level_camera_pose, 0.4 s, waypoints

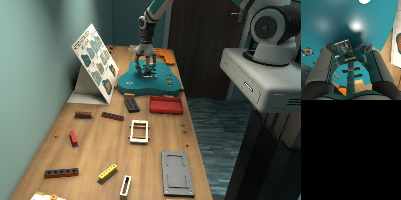R 5 526 1268, 0 100 0, -29 0 96, 31, tips 0 -24 146, 24 -6 147, 16 18 146, -14 18 147, -24 -7 147. Base. Camera 600, 4 49 87, 100 -7 0
R501631567500600500471500596031t500500500i500500500m500500500r500500500l500500500 B500500500

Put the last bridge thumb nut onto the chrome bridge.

R501628563500600500471500596031i499498500m499501500l501500500 B500501500
